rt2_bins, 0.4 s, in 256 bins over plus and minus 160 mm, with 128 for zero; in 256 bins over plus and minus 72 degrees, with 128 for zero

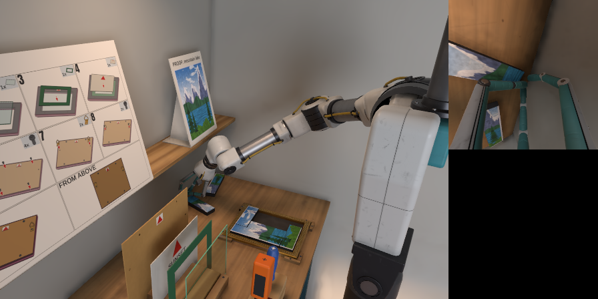R 756 -297 31, 52 2 -85, 84 -15 52, 14, tips 0 4 188, 16 9 199, -15 9 200. Base. Camera -25 639 775, 50 -77 -40, -83 -56 3

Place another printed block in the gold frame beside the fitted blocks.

0 123 129 119 128 128 128 228 128 134 127 128 128 128 128 128 128 128 128 128
